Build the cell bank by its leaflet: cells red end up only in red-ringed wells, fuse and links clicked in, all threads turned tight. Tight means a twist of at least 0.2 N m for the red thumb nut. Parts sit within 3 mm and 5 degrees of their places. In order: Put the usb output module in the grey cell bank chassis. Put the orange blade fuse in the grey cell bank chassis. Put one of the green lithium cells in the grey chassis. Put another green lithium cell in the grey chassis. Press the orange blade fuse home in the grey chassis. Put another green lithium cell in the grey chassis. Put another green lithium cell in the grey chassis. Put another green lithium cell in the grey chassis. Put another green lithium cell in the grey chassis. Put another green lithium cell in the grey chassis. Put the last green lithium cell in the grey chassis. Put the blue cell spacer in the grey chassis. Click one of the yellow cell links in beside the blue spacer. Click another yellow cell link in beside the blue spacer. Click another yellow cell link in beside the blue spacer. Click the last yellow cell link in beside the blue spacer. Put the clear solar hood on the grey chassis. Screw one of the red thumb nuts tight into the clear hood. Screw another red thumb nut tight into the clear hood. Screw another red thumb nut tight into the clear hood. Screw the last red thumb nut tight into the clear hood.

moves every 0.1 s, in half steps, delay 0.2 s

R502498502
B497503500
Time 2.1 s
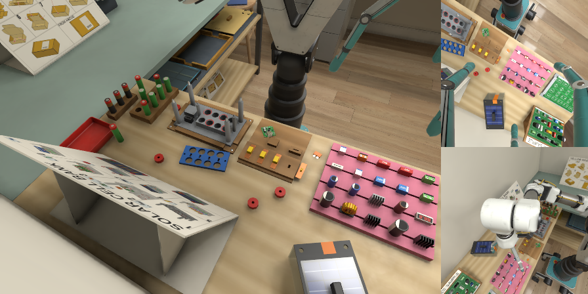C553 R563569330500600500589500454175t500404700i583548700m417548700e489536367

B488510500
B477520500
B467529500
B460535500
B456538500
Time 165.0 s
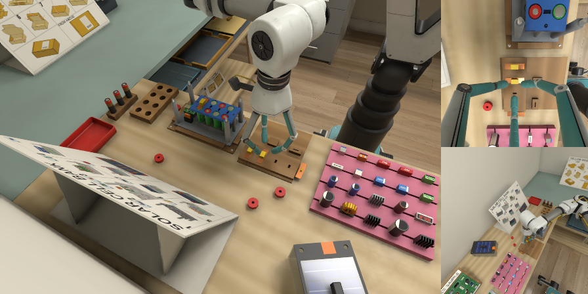C553 R519633349500600500586500552030t500478699i518511699m481510699e484570433

R504526500
hold
hold
hold
hold
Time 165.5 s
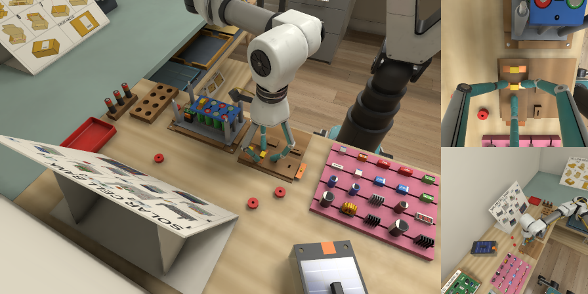C553 R519640349500600500585500553030t500478699i518511699m481510699e484573434

Rt500504500i497498500m504498500
hold
Rt500504500i496498500m504498500
Rt500504500i496498500m504498500
Rt500504500i497498500
Rt500503499i497498499m504498499
Rt500506498i492495497m507496497
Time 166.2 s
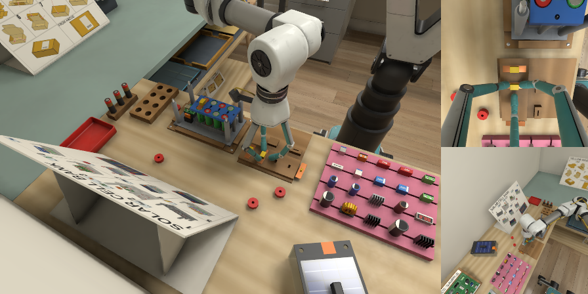C553 R519640349500600500585500553021t500483699i515509699m486508699e484573434

hold
R502492500t500507498i492494497m506497498
R502482500
R500464502
R497442506
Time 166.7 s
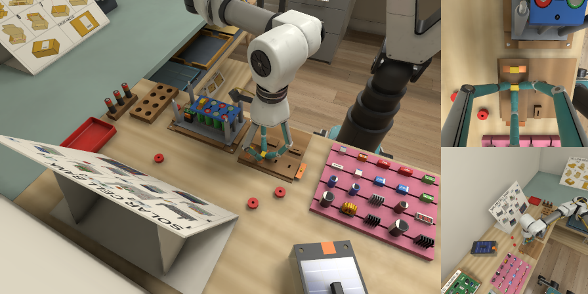C553 R519640349500600500585500553013t500485699i513509699m493504697e484573434

R486418516t500504499i494494498m501499500
R468396534t500503499i496494498m500500501
R444392558
R422402577m501500499
R406422591i496495499
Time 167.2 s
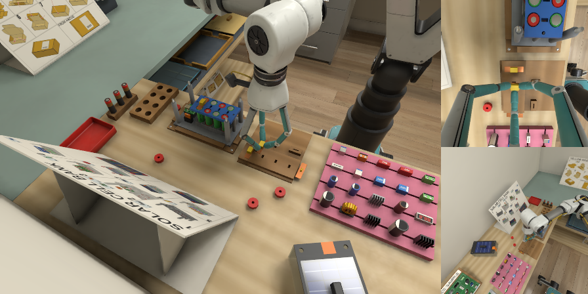C553 R517629351500600500585500552013t500485699i512509699m493504698e484569436

R397442600
R392464603502502500500
R394488604t500504499i495494498m501499500
R412514588
R440538561t500505499m502499500
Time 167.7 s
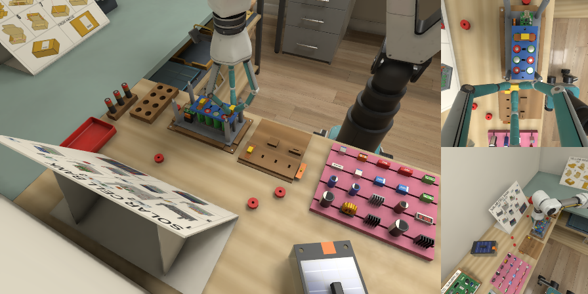C553 R500614366500600499585500553013t500485699i513509699m493504697e486564457

R470542533m502499499
R488530513
hold
R502502502i495493497
hold
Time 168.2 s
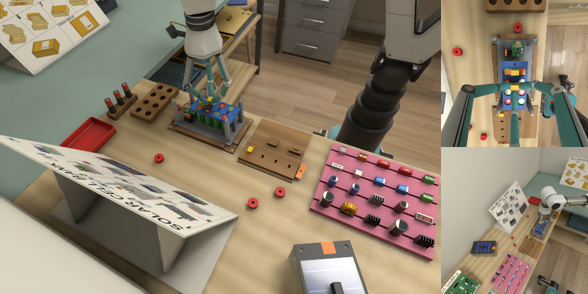C553 R486619380501600500586499552013t500485699i513509699m493504697e490563471

hold
R506506501
R506514501
R506518501
R504516500
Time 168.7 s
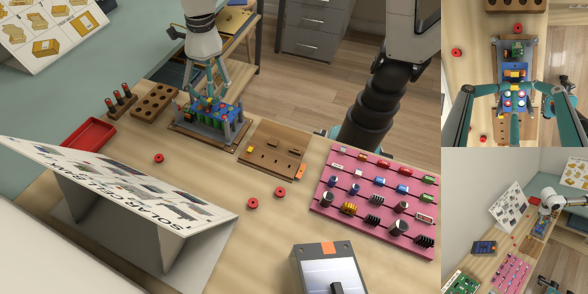C553 R485620381500600500586500552013t500485699i513508699m494504697e490563471

hold
hold
hold
hold
Rt500506498i494493498m502498499
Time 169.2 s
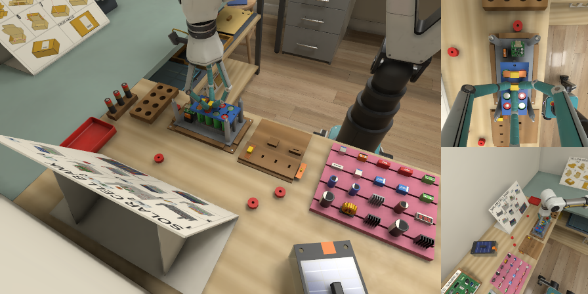C553 R486623381500600500586500552013t500485699i513508699m494504697e490564471

R504500500m503498499
R504502500
R504506500
R504512500
R504518500
R504526500
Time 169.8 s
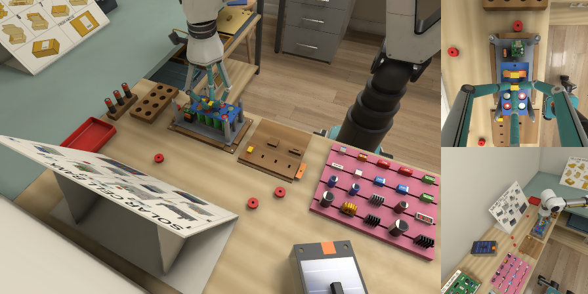C553 R486623381500600500586500552012t500485699i513508699m494504697e490564471

R504530500
Ri492495498m502499499
hold
hold
R504526500
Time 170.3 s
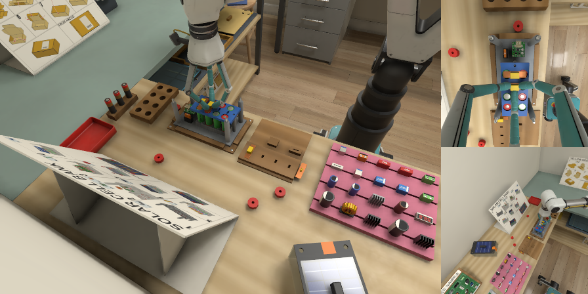C553 R486624381499600500586501552012t500486698i513509698m494504697e490564472

hold
R504524500
R504516500
R504506500
R504498500
R506494501
R506494501
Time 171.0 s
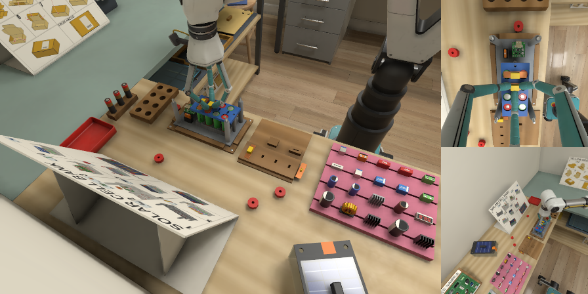C553 R486624380499600500586501552012t500486698i513509698m494504697e490564471

hold
hold
hold
hold
R504484500
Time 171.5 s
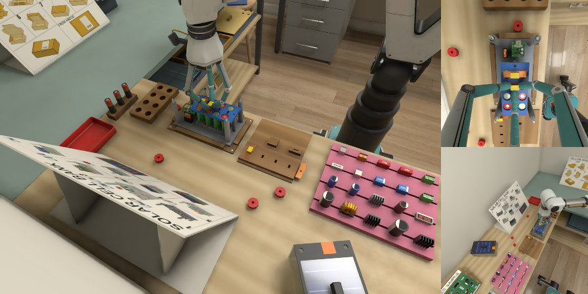C553 R486624381500600500586500552012t500485699i513509699m494504697e490564471

R504474500
R504474500
Rt500504499i496495499m499500501
hold
hold
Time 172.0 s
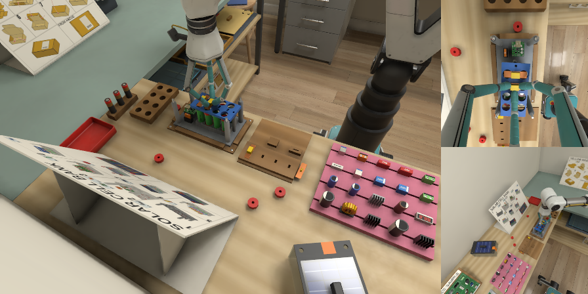C553 R486621380500600500586500552012t500485699i512509699m493504697e490563471

Ri496494498
hold
R502498500498498498500m502499499
R500498500499496494500t500505499i495494498
R498500502499494492500
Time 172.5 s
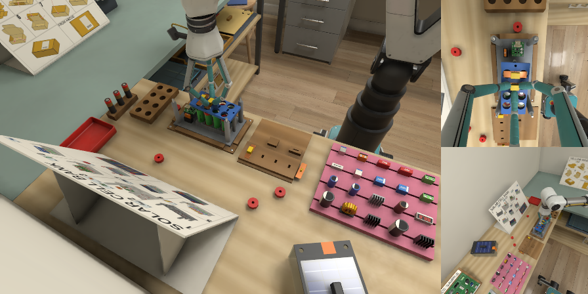C553 R486620381500600500586500552014t500485699i513509699m492504698e490563471

R496500501499492490500i495494497
R498500502499492490500i495493497
R500498500
hold
hold
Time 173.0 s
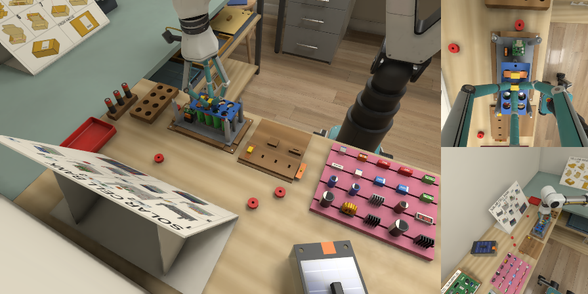C553 R485621381506600500583495556013t500485699i512509699m493504698e490563471

Rt500506498m501499500
Ri494493498
Ri494493497
R504500502498502504500
R506502503495504507500
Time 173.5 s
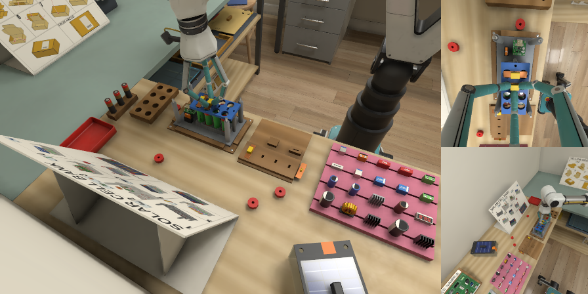C553 R485621380507600500583494556013t500485699i513509699m493504698e490563471

R506504503i493492497
hold
R504504500500502502500
R502504500
hold
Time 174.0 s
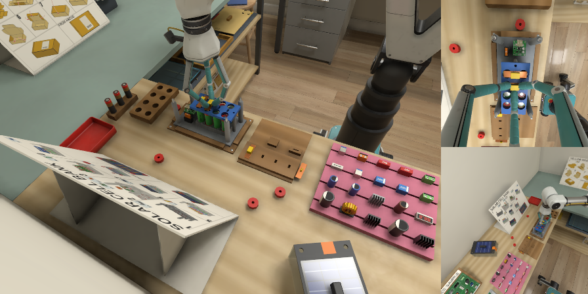C553 R486622381504600497584498555013t500485699i512509699m493504698e491563473

R502502500
R502502500
R504502500
R504502502
R504502502
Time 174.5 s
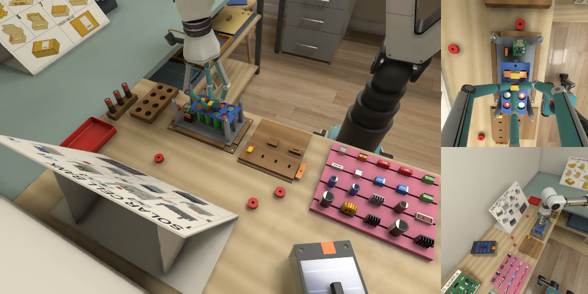C553 R485623380504600498584498554013t500485699i512509699m493504698e491563473

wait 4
Rt500503499i497496499m500499500
Rt500501500i500500501m501500500
Rt500499500i501501500m499501500
Rt500498500i502501500m498501500
Rt500497500i502501500m497501500
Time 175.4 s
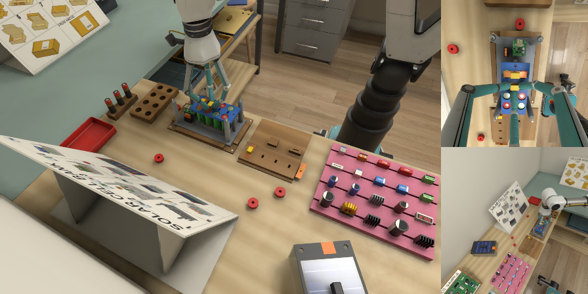C553 R486623381504600498584498554013t500485699i513509699m493504698e491563473

Rt500497500i503501500m497502500
Rt500494500i506502500m492505500
Rt500494501i508503501m493505501
R502498500t500494501i508502501m494504501
Rt500495501i506502501m497502501
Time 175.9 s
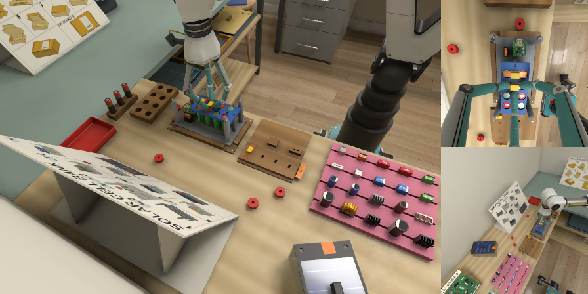C553 R486624381504600498584498554021t500481699i515510699m488507698e491563473

hold
Rt500501500i501500500m500499500
R502500500t500508498i492495498m508495498
Rt500516495i482490494m518490493
Rt500521493i474485490m525486490
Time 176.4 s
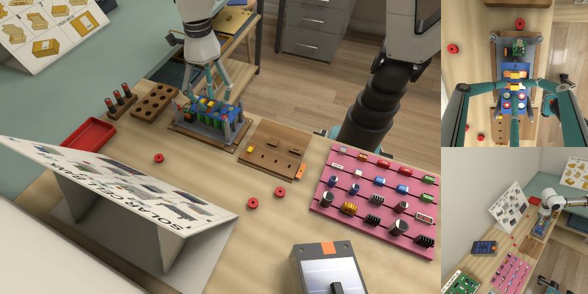C553 R486623381504600498584498554033t500477699i521512699m482510699e491563473

Rt500494503i505503503m491505503
Rt500491503i507503503m486508505
Rt500490503i508503503m484509505
Rt500493502i507503502m494504501
R502498500t500495502m500500499
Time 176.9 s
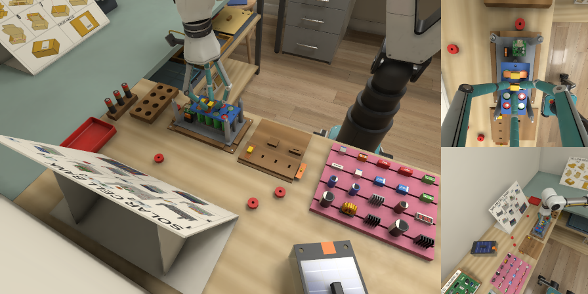C553 R486624381504600498584498554022t500482699i515509699m486508699e491563473

R502492500t500496501m502499499
R502482500i505502502
R511466491t500499500m501499500
R530450471500500502500t500503499i498499499
R555450444502502502500t500504499i496498498e478500437
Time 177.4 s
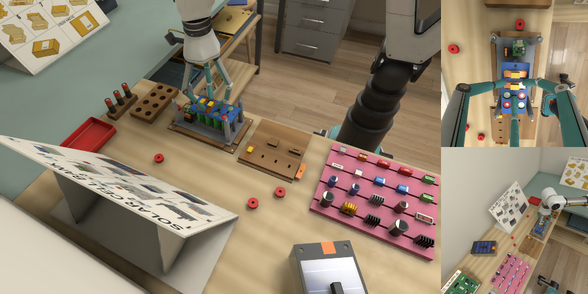C553 R486623381504600498584498554036t500474701i522512701m481511699e491563473

R583460418501502504500e471498406
R599478400503502504500
R608496391503502504500i499500500
R599524400503504504500
R581558419
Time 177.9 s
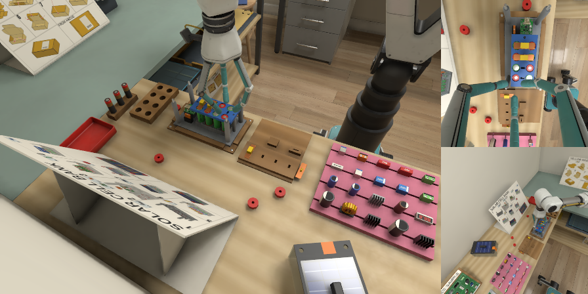C553 R498615367502600499585499553031t500478700i519511699m481511699e486563459

R557580447
R531586474
R515568490
R506542499
hold
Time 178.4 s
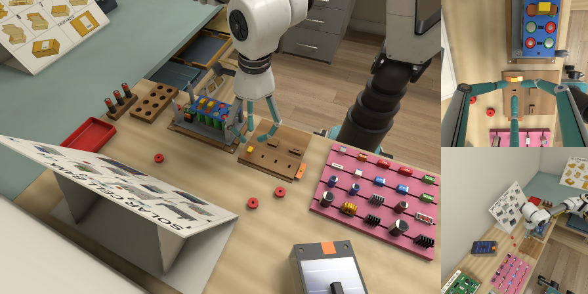C553 R511626354500600501585500552031t500478700i519511699m481511699e484567440

hold
hold
hold
R502520500500498500500
R502542500
R502550500e501510508
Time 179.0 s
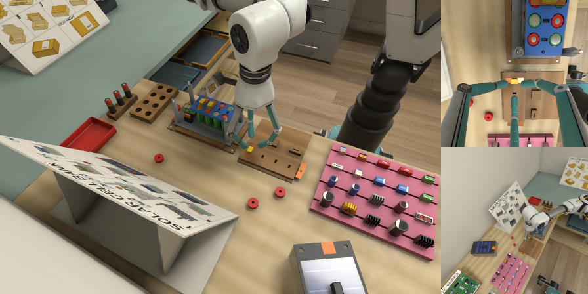C553 R511632353500600500585500552031t500478700i519511699m481511699e484569441

R502544500
R502526500
R504512502
hold
hold
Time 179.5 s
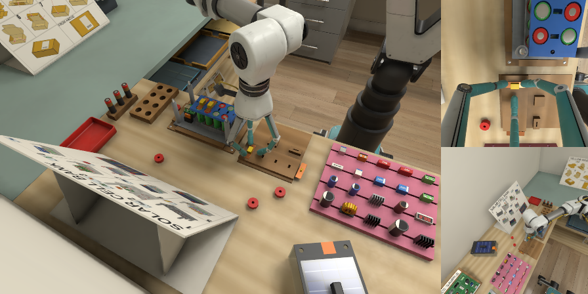C553 R511640353500600500585500553031t500478700i519511699m481511699e484571441

hold
Rt500501500
Rt500505500i496498500m504498500
hold
Rt500505500i496498500m504498500
Rt500504500i496498500m504498500
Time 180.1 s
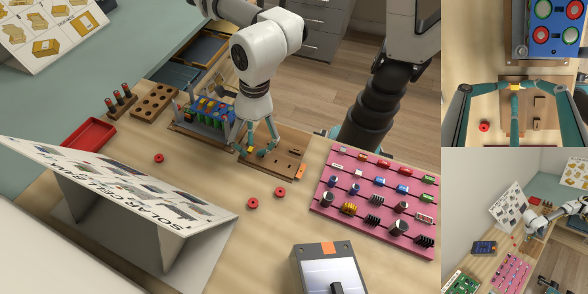C553 R511640353500600500585500553026t500481700i517510699m483510699e484571441

Rt500504499i496497499m504498499
Rt500506497i492495497m507496497
R502494500
R502484500t500507498i491494497m506497498
R502464500
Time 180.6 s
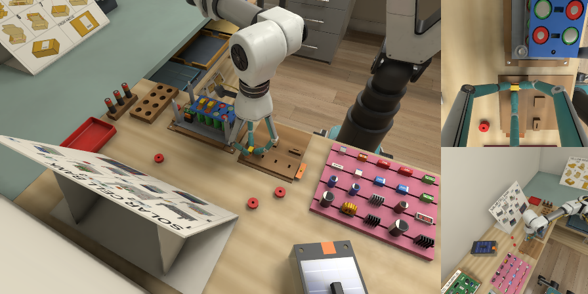C553 R511640354500600500585500553015t500485699i513509699m491505697e484571441

R502440502i492493497
R492412513
R478390532t500505499i495493498m501499500
R457382555500502500500t500504499i496493498m500500501
R440392579
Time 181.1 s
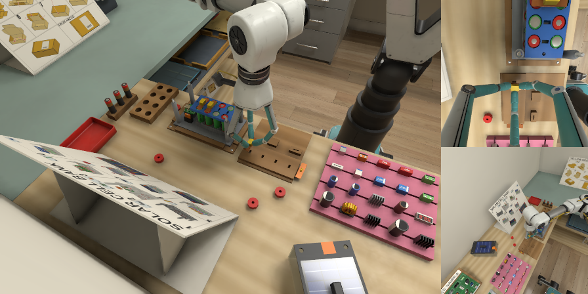C553 R510630354500600500585500553013t500486699i512509699m493504697e484569442

R425420598m501500500
R416456608502502500500
R428496596502502500500
R449530566
R475542535i495493498
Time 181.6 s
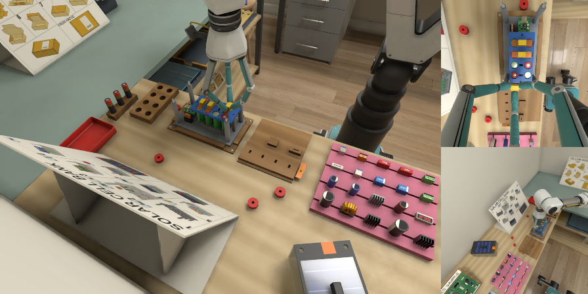C553 R496614371500600499586500552013t500486699i513509699m492505698e486563458

Rt500505499
R500514504
hold
Ri494493497m501499499
Ri494492497
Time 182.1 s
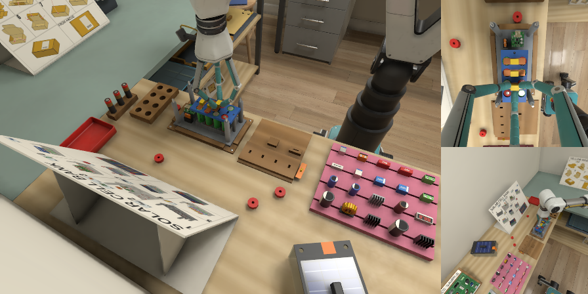C553 R491620378500600500586500551014t500485699i513509699m493505698e489564468

R504498500t500506498
R504506499
R504512499500498500500i493492497
R502516498m502499500
R502516500
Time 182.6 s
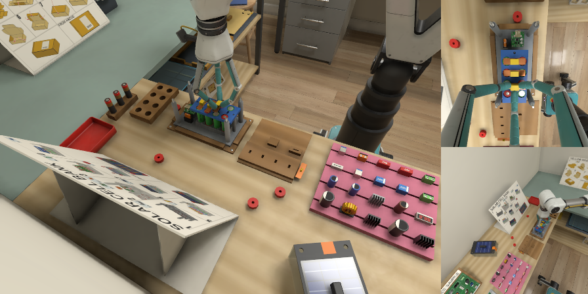C553 R491621377500600500586500551013t500486699i513508699m493504697e489564468

hold
hold
hold
hold
hold
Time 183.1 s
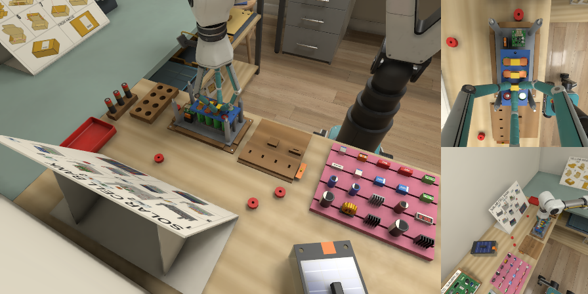C553 R491623377500600500585500552013t500486699i513508699m493504698e489564468

R504500500
R504504500
R504508500
R504514500
R502522500
R502528500
R504528500i492494498m502499499
hold
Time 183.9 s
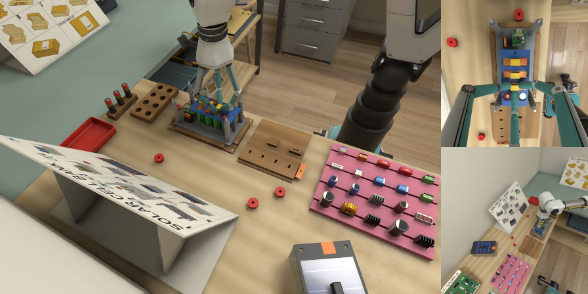C553 R491624377500600500586500552013t500486699i513509699m493504698e489564468

hold
hold
R504514500
R504504500
R504496500
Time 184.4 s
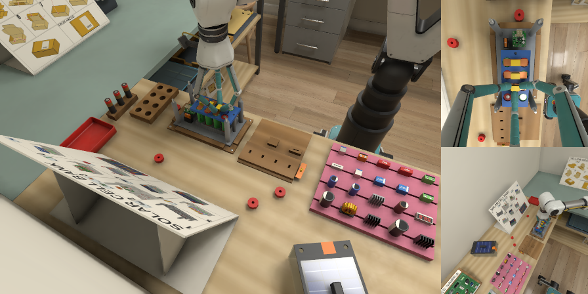C553 R491624377499600500586501552013t500487698i513509698m493505697e489564468

R506490501
R506490501
R504490500
hold
hold
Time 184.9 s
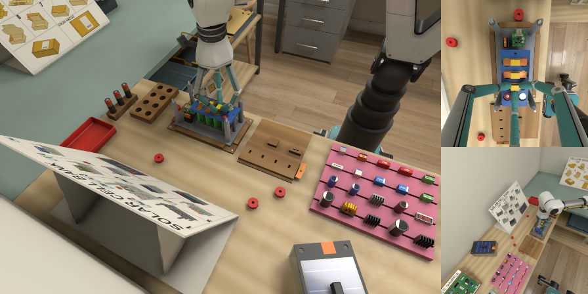C553 R491623377500600500585500552013t500486699i513509699m493505697e489564468

hold
hold
R504500500t500503499i496497499m501499500
R504502500t500500499i499500500m499500500
R504504500t500499500i501500500m499501500
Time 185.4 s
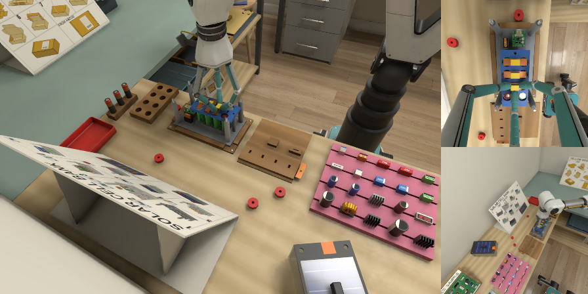C553 R491623377500600500585500552013t500486699i513509699m493505697e489564468

R504504500t500498500i501501500m498501500
Rt500498500i502501499m498501500
Rt500497500i502501500m497502500
Rt500496500i504502500
Ri504503501m498501500
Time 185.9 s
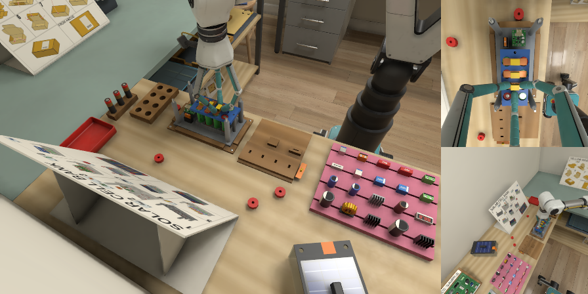C553 R491624377500600500585500552017t500483699i515510699m491506698e489564468

Ri504503501
Rt500498501
Ri504503501
R502496500
R502490500
R502482500
R502470500t500501500i499499500m498501500
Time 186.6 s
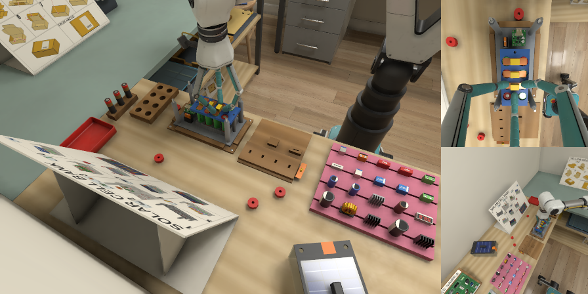C553 R491624377500600500585500552024t500480699i518512699m489507698e489564468

R504464500t500501500i498498500m496502501
R504470500i498497500m495503502
hold
Rt500499500m497501501
hold
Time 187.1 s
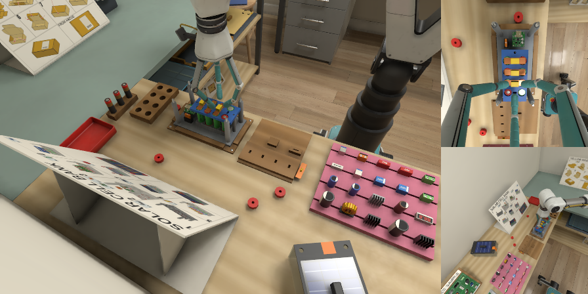C553 R491619377500600500585500552026t500480699i518511699m485509699e489564467

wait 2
R522484485500492500500t500495500i505503500m495503500
R544472467500484500500t500489500i510506500m490506500
R578470439500462500500t500484500i514508500m486508500e481494429
R605480418500444500500t500487500i512507500m488507500
R623494404500428500500
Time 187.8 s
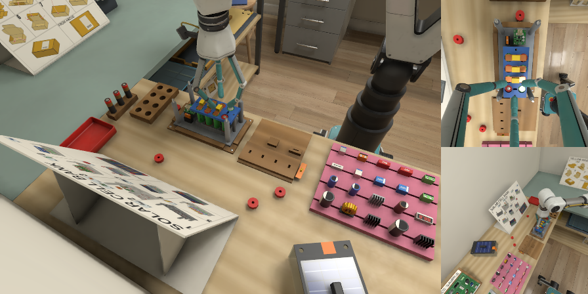C553 R494617375500600500584500555039t500474700i522513700m478512700e488564464

R632508398500422500500t500497500
R634522398500420500500
R631538399498420500500
R623558406498420500500e510528372
R609576417498424498500
